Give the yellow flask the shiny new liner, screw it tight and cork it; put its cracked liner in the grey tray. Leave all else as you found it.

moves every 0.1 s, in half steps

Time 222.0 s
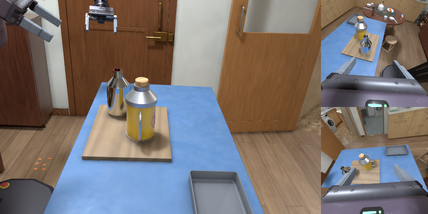C527 R430542443580558515512509401110e320529390 L435573575511560421402493481110e352539647

R497498499 L497498499
B501497501
B504488503
B509476507
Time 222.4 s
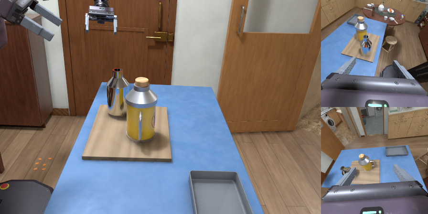C527 R431541442580558515512508401110e321529388 L435573574512560421402493480110e353539645

R502504490 B513465510
R503506485 B516457512
B518450514
B520445516
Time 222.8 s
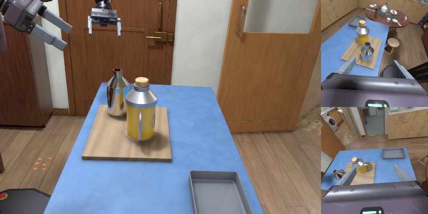C527 R444542425579558518516509402110e334529371 L442573557515560422403493476110e356539629

B521443517
L496500502 B521443517
B520446516
B518451514
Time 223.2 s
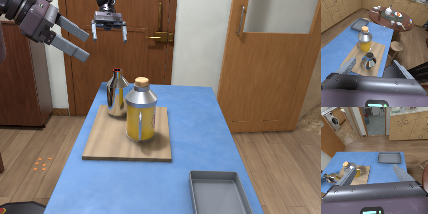C527 R459543407578558523521509403110e353529347 L451573539519560423405493471110e361539606

B516458512
B512467510
B508478507
B504489503
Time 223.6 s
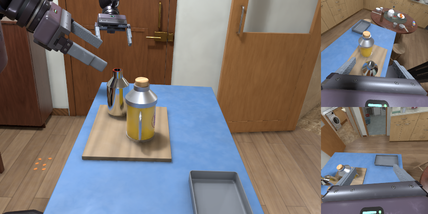C527 R468543398578558525524509403110e365529333 L456573529521561423405493469110e364539592

hold
hold
hold
hold
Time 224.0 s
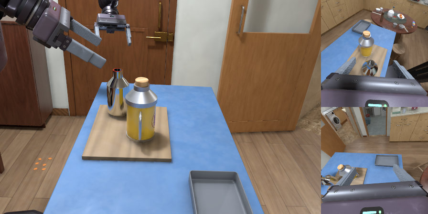C527 R467542400578558524524509403110e365529333 L455573531521560423405493469110e365539592

hold
hold
hold
hold
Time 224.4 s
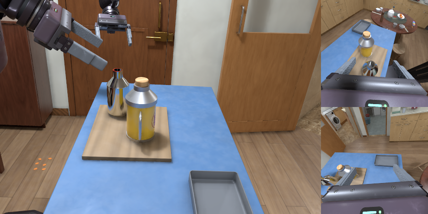C527 R467542399578558525524509403110e365529333 L456573530521560423405493469110e365539592

hold
R496500502500500500460 L496498497
R501504511 L496490484500498500500
R504508525 L493486470499496498500
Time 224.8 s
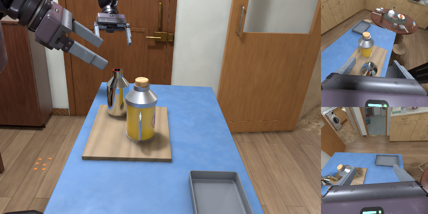C527 R468543401578558525524509403105e366529333 L455572528522560423406493468110e365539592

R512516548497496504500 L483496450497488495500
R520522567496492505500 L471512436495478491500
R525522573494492506500 L465528439494474489500
R526518570495492507500 L464540449492472489500
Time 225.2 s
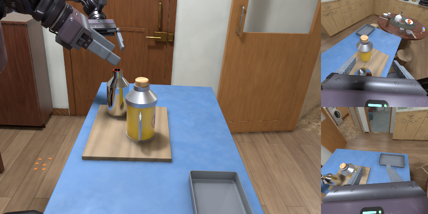C527 R473548415574562527529507405070e392535336 L450576515538556426412498453110e353540593

R528518574493490508500 L462550454492470489500
R530520582493488508500e585464545 L456558455492468489500e464492496
R530518586493488508500e576456550 L453564455491466487500
R528520587493488508500e574460558 L453568459492464484500
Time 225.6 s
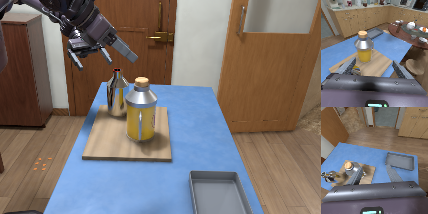C527 R480552433567569529537504407070e413531346 L441590505560547435426501432110e340537593

R520518576493490508500e559464552 L464560467493470488500
R511514555496494505500e537468539 L479546477494478492500
R506512542497494504500e524478528 L488538482494484494500
R504508537497494504500e521480527 L487532480496486493500
